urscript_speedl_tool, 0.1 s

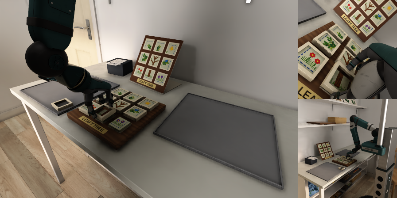R -150 294 437, 3 100 5, 59 -6 81, 35, tips 16 13 125, 15 81 125, 7 45 63. Camera 351, 1 50 87, 100 -2 0

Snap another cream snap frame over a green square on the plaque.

speedl(in_tool([-0.003, 0.000, 0.020, 0.00, 0.00, 0.00]), a=5)
rq_move(201)
set_thumb([0.000, 0.000, 0.000])
set_index([0.000, 0.000, 0.000])
set_middle([0.000, 0.000, 0.000])
